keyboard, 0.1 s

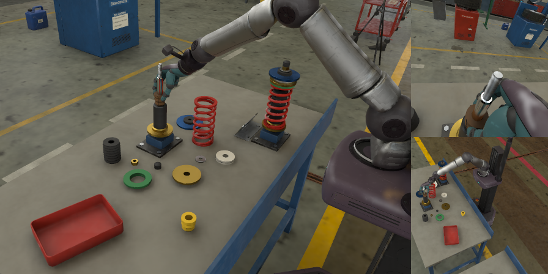R -114 556 1096, -33 93 -18, -49 0 87, 33, tips 16 22 124, 24 70 125, 6 70 125, -10 40 59, -21 40 54. Base. Camera 1502, 4 55 84, 100 -7 0

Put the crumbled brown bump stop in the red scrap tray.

> r2 x15
